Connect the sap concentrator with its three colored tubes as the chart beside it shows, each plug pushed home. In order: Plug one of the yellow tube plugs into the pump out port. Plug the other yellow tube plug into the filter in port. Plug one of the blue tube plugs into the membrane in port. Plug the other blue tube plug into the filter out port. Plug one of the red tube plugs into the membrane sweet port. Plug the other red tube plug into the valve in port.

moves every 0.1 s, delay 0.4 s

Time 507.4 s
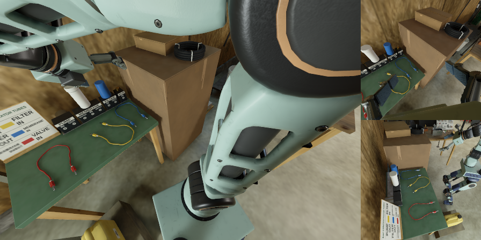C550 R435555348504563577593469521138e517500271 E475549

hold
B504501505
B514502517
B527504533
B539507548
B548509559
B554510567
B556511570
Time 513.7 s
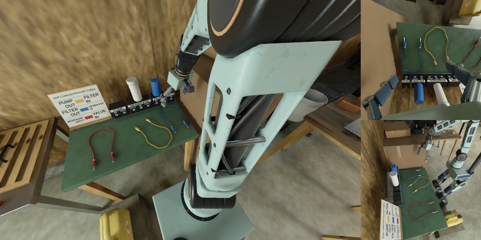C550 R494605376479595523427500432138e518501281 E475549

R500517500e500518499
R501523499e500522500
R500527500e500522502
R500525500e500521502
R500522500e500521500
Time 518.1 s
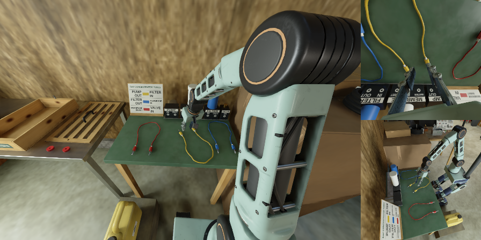C541 R511632384489594532406500466033e534512293 E503541

hold
R500500500
hold
hold
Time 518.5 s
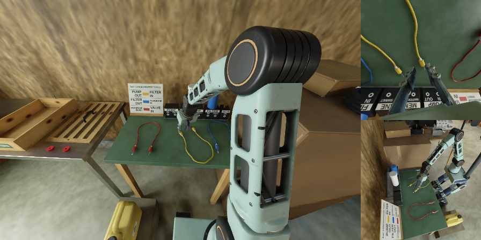C541 R506638387488594533406500466033e532515298 E503541

R498506502500498500500
R496513503500496500500
R496522504500495500500
R497525503500496500500
R498521502
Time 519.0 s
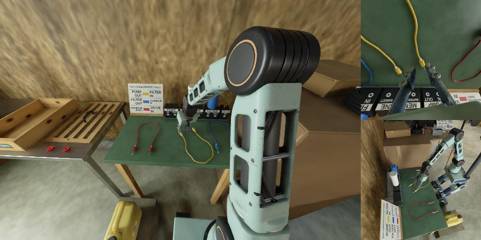C541 R506638387488594533406500466033e532515298 E503541

R499513501
R500506499
hold
hold
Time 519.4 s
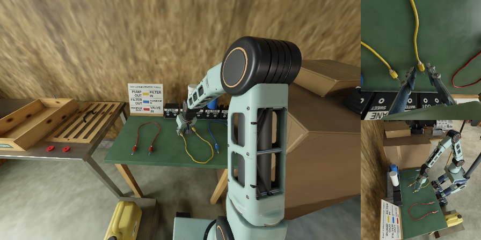C541 R505646388486594532408500460033e532519305 E503541

R501502500500500500490
R501502500500500500490
R500502500500500500490
R501502500500500500477
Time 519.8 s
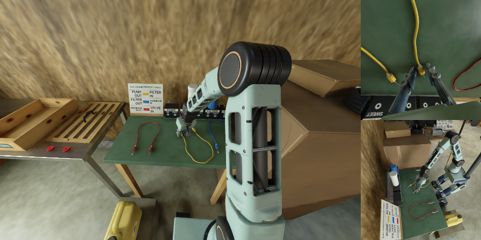C541 R504649388486593533408500460033e532520307 E503541

hold
hold
hold
hold
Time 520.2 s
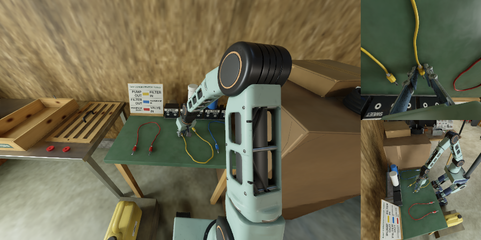C541 R504649388486593533408500460020e532520307 E503541

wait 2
R500491500
R499479501499501500500
R495469505500504500500
R492466509500507500500
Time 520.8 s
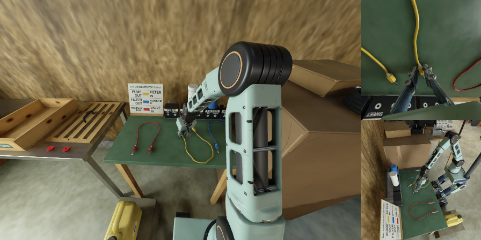C541 R504650388486593533408500460017e532520307 E503541

R486469515500513500500
R482476521500518500500
R478490527500521499500
R478502530500521500500
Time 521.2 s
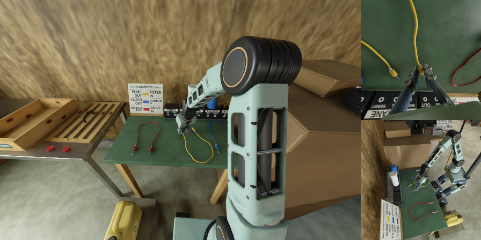C541 R504642389487593533407500462017e532518303 E503541

R482513530500517500500
R488518528501512500500
R494517523501507500500
R498513517501503500500
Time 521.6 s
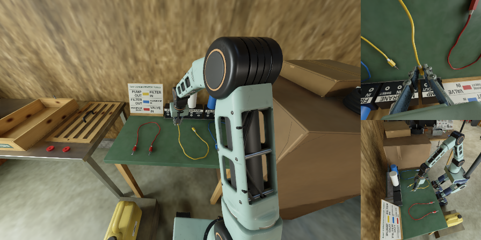C541 R497632398495594535401500486017e521519303 E503541

R500507510
R500503505
R500501502
R500501501
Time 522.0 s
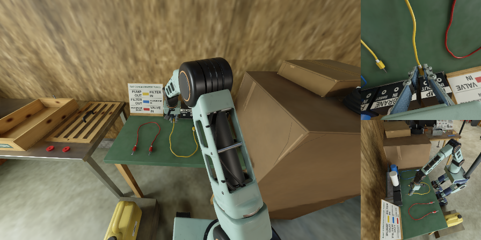C541 R491638410502594534400501506017e512529312 E503541

hold
hold
R501499504
R501499508
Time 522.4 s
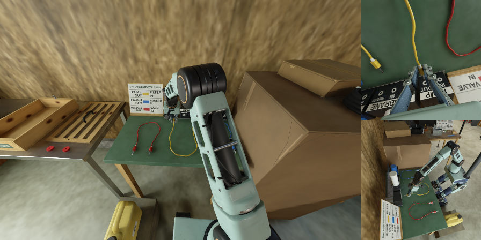C541 R491640413503594535400500506017e511531315 E503541

R502500511
R502500512501500500500
R501500511
R500500509
R500500507
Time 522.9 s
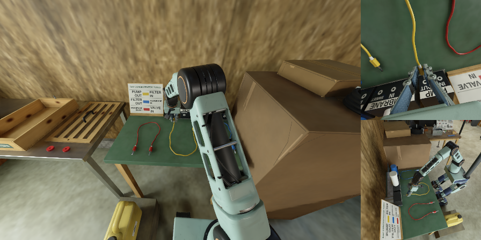C541 R491640415503594535400500506017e511532316 E503541

R500500506
hold
R500500501
hold
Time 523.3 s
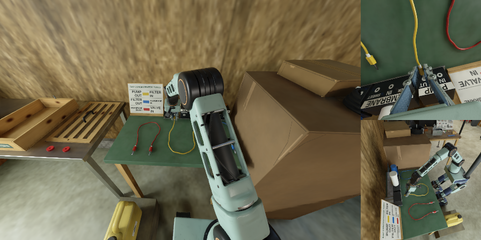C541 R492640419503593536400500506017e511535318 E503541

hold
R500499505
R501499510
R501499513501500501500
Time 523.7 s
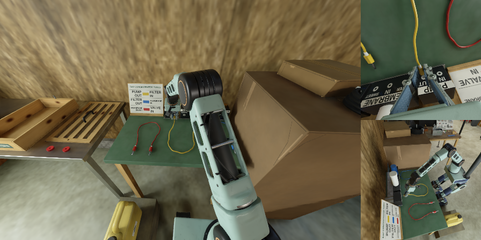C541 R492640421503593536400500506017e511536319 E503541

R501500513
R500499513502500500500
R501499515
R501499516
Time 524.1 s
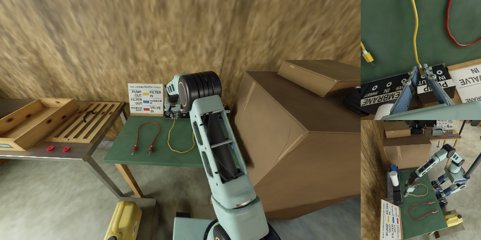C541 R492640423503594535400500506017e511537321 E503541

R501499514
R501499512
hold
hold
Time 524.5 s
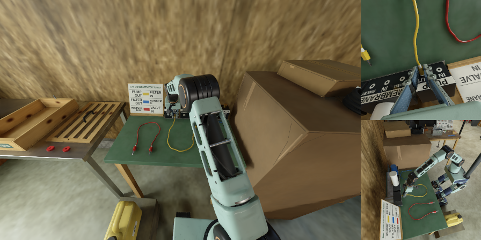C541 R492640426503594535400501507017e512540323 E503541

R500499508
R500499505
R500499501502500500500
R500499498
hold
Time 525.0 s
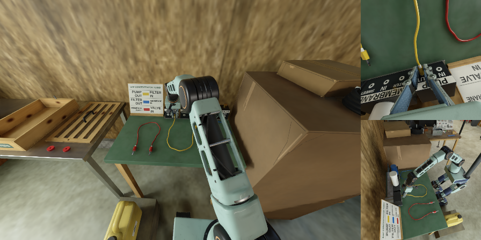C541 R492640427503594534400501506017e512542325 E503541

hold
R500499498500500500515
hold
hold
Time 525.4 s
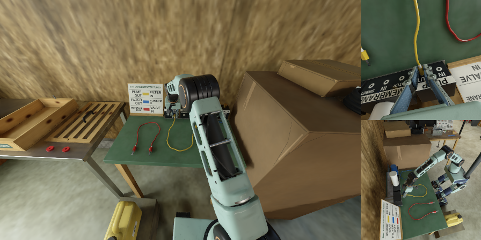C541 R492640426503593536400500506017e512540323 E503541

hold
hold
hold
R501492493
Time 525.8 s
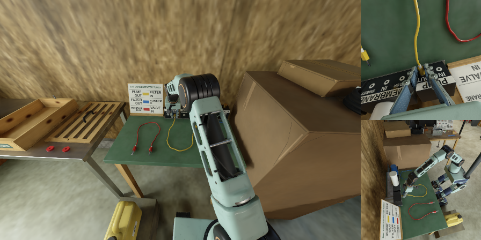C541 R492640426503593536400500506027e512540322 E503541

R504483485500501500500
R509477478500503500500
R516479475499506500500
R527484475499509500500
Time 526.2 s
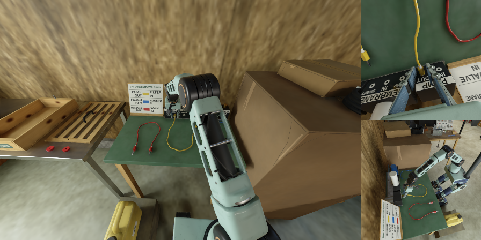C541 R492640425503593536400500506032e512539322 E503541

R536490476499512500500
R542498478499514500500
R544504480498514500500
R543510483498513500500
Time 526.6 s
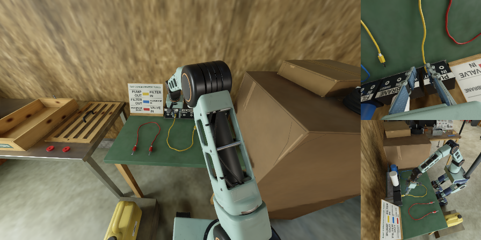C541 R497631416505593536401500513032e513530314 E503541

R538514486499512500500
R527514490499509500500
R518513493499506499500
R510510496499503499500
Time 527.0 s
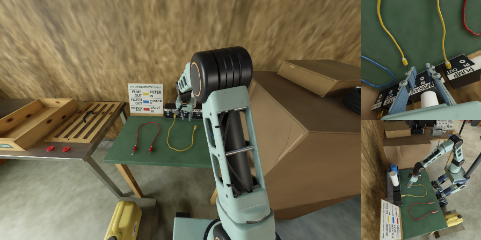C541 R515631406511594533405500532032e517522307 E503541

R503506498500502500500
R501502499
hold
hold
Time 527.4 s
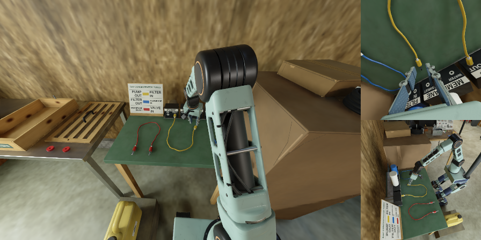C541 R526637402515594531410500543032e519522306 E503541

R502507502500498500500
R504514503500495500500
R505523503500495500500
R504528502500496500500
R503524502500497500500
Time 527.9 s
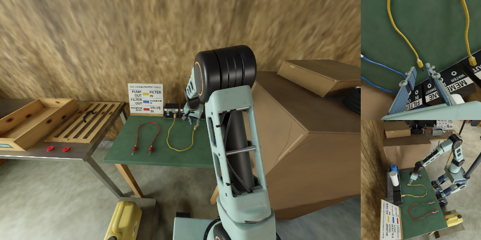C541 R527637402515594531410500544032e519522307 E503541

R501515501
hold
hold
hold
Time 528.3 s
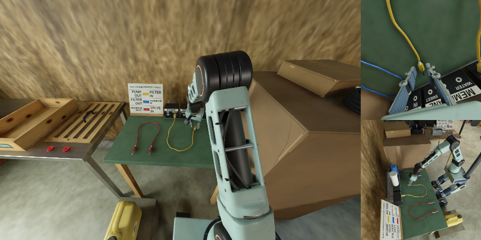C541 R529648403513594531407500538032e520526312 E503541

R500504500500500500490
R500504500500500500490
R500504500500500500490
R499504500500500500490
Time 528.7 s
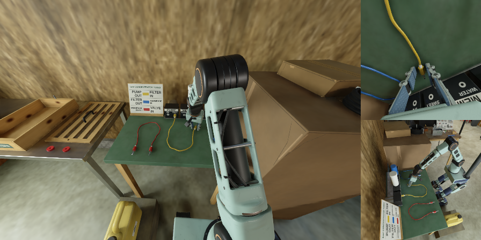C541 R529649403513594532407500537032e520527313 E503541

R499504499500500500490
R499503499499500501482
hold
hold
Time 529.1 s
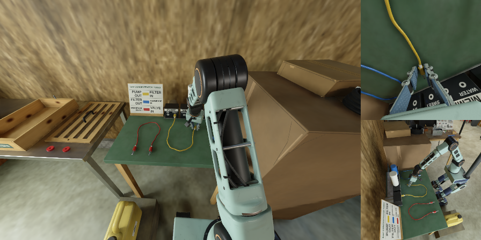C541 R529649403513594532407500537021e520527313 E503541

R499503499500500500500
hold
hold
R500492499
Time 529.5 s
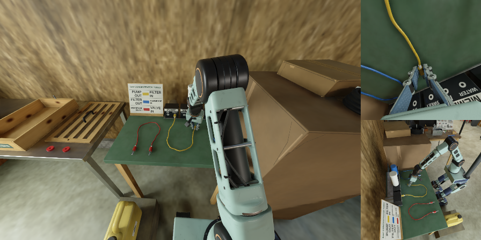C541 R529649403513594532407500537017e520527313 E503541

R501480499
R507469499500498500500
R512466499500495500500
R521469499500491500500
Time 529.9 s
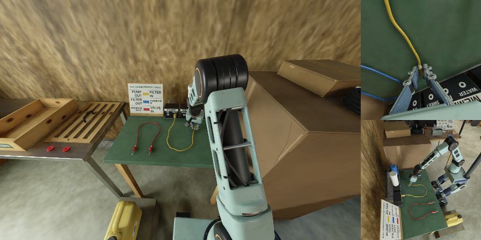C541 R529649403513594532407500537017e520527313 E503541

R529475499500488500500
R535488500500486500500
R535501502500486500500
R530512508500488500500
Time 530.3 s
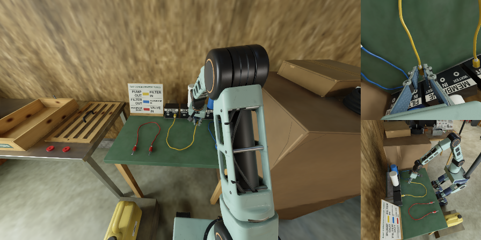C541 R532637403511594533405500532017e524522307 E503541

R523518512500491500500
R514519514500495500500
R506514513
R503507509
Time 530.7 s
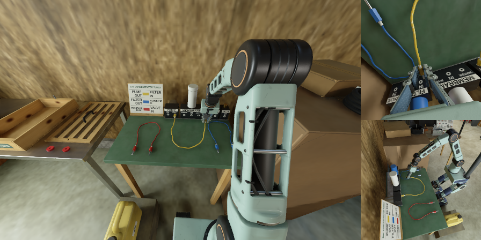C541 R548634403504594534401500511017e539520306 E503541

R501503505
hold
R500501501500499500500
hold
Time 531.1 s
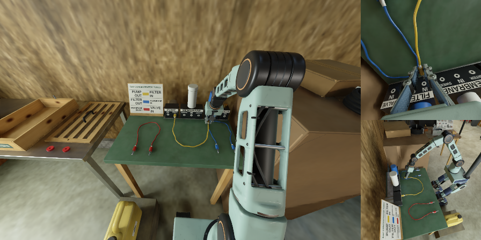C541 R552640408502594534400500506017e543524311 E503541

hold
hold
R502499505
R504499510501499500500
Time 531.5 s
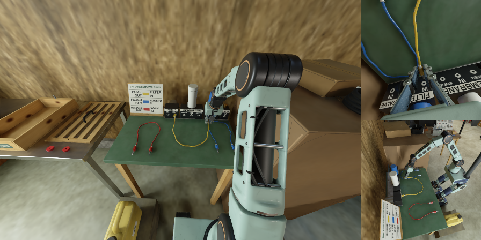C541 R553641409502594534400500506017e544525312 E503541

R504499513
R503499513
R502500511
R501500509
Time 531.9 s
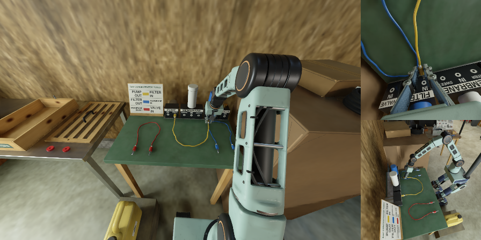C541 R553640410502594534400500505017e544526313 E503541

R500500505
hold
R500499500501499500500
hold
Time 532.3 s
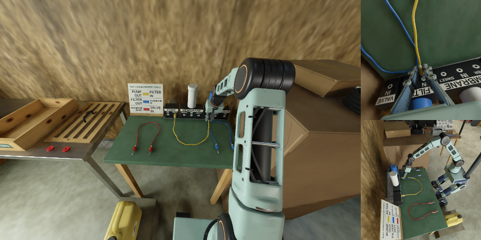C541 R554640415502594535400500505017e545529315 E503541

R499499500
hold
hold
R499499505
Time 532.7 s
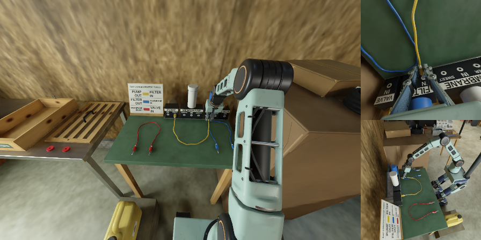C541 R554640416502594535400500504017e545529316 E503541

R500499510
R500500513
R500500513502500500500
R499499512
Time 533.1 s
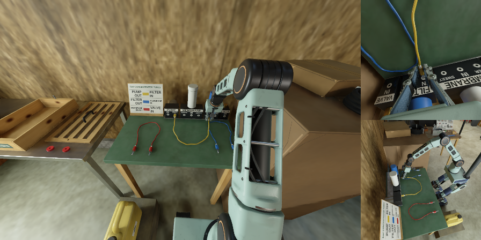C541 R554640416502594535400500505017e545529316 E503541

R500499515
R500499517
R500499515503499500500
hold
